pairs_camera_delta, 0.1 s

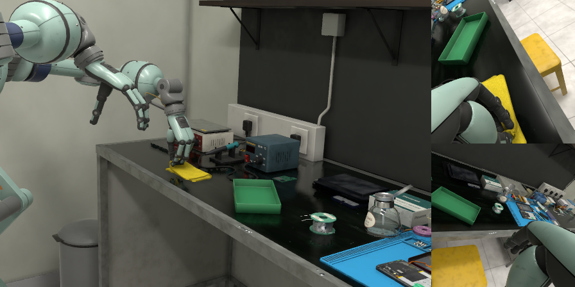R -214 -49 1166, -4 97 23, 98 8 -18, 96, tips 15 -12 123, 21 106 124, 4 106 125, -13 107 122. L -126 50 1587, -23 88 42, -64 -46 61, 2, tips 14 -39 124, 24 -56 126, 7 -56 125, -10 -42 57. Camera 460, 4 -97 -23

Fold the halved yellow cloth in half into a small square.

R: position x=+0 y=+0 z=+0 | L: position x=+3 y=-8 z=-1 rotation rx=+6.9 ry=-1.3 rz=+6.3 grip=-2 thumb thumb_x=+2 thumb_y=-5 thumb_z=-1 index index_x=-1 index_y=+4 index_z=-1 middle middle_x=+0 middle_y=+1 middle_z=+0 ring ring_x=+0 ring_y=+0 ring_z=+1
